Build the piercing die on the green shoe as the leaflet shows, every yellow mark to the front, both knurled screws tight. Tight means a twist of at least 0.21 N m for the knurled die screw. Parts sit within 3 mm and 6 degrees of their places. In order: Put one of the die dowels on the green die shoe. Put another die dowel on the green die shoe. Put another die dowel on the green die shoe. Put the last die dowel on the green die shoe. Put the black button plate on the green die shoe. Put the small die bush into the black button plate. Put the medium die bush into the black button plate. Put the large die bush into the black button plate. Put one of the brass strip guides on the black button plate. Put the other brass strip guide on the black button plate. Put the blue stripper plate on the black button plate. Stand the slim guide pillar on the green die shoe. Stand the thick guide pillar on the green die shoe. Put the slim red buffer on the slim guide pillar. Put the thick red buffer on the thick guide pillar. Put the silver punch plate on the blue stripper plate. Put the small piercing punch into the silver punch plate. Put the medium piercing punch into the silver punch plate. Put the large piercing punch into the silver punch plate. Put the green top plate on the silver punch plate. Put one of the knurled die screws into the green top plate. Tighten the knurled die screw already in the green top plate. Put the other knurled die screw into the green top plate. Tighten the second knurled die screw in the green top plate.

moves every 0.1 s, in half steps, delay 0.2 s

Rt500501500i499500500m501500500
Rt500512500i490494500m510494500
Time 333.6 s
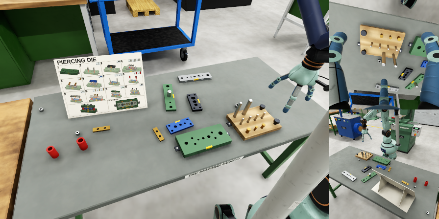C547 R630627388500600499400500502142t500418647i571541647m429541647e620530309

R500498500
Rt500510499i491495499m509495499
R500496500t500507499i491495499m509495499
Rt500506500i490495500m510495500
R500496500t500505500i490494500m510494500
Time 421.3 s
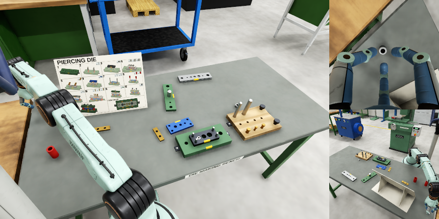C547 R339680423486598510578505562033t500476647i521512646m479512647e413616359

R500530500t500503500i497498500m503499500
R500514500t500504499i496498499m505497498
Rt500499500i501500500m499500500
R500500500t500499500i501500500
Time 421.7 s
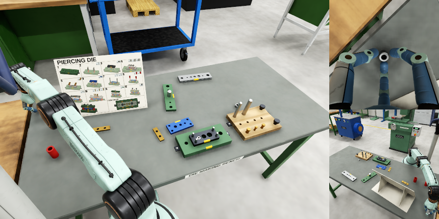C547 R338687423487599509578504562025t500479646i518510646m482510646e412621360

Rt500503501i497498501m503499501
Ri497499501m503499501
Rt500505500i496498500m504498500
Rt500506500i495497500m505497500
Rt500501500i497499500m501499500
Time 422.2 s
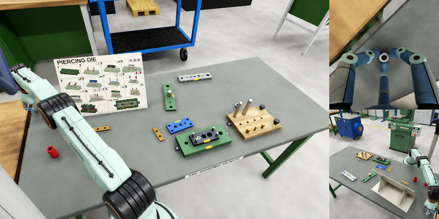C547 R338688423487599510578504562022t500481647i517509647m484509647e412621360

Rt500504498i494497497m506497497
Rt500508495i489494493m511494493
Rt500512494i486492491m514492491
hold
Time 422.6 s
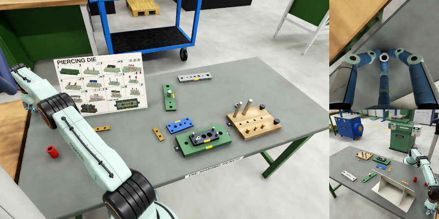C547 R338687423487599510578504562017t500483647i514509647m486508647e412621360

Ri488493493m513492493
hold
hold
R500486500
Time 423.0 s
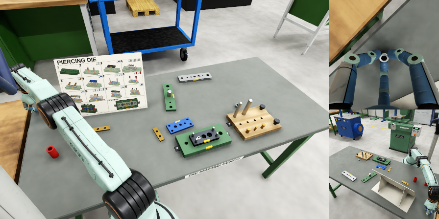C547 R338688423487599510578504562015t500484646i513508646m487508646e412621360

R504470497
R514454488
R527446477498502498500
R547452464498504498500
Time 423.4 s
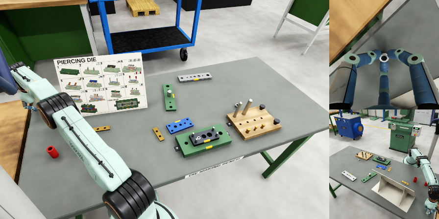C547 R338685423487599510578504562015t500484646i513508646m486508646e412619359

R565468451498506498500
R584472442495506497500
R593474438495506495500
R600478443495508495500
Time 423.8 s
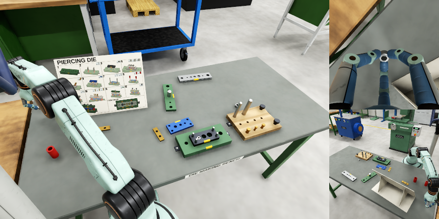C547 R348675415488599509580504560015t500485646i513508646m486508646e421598354

R607478448495508495500
R610480456495508495500
R613484461495508495500
R617488471493508495500
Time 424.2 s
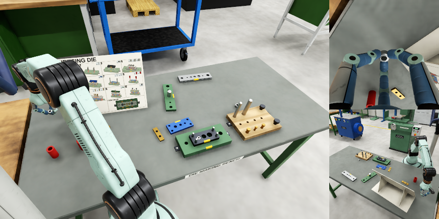C547 R370670402490599507583504555015t500485646i513508646m486508646e437577345

R618490481493508495500
R620492489495508493500
R619494497495508493500
R620498505495508495500
